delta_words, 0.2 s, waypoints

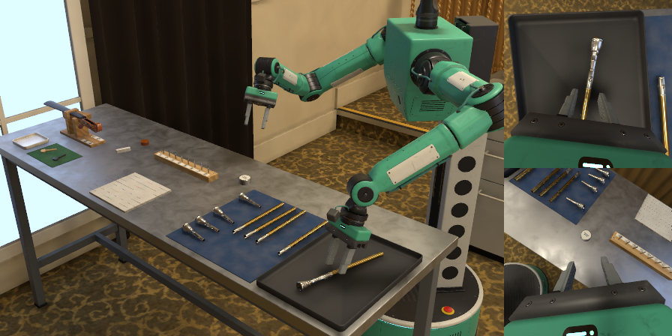R -4 766 1921, -22 81 -55, -97 -24 4, 50. L 200 893 1252, -30 93 -20, -54 1 84, 40. Camera 1782, -1 44 90, 100 2 0

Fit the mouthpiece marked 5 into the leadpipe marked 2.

R right 0 L right 7 up 29 away 5
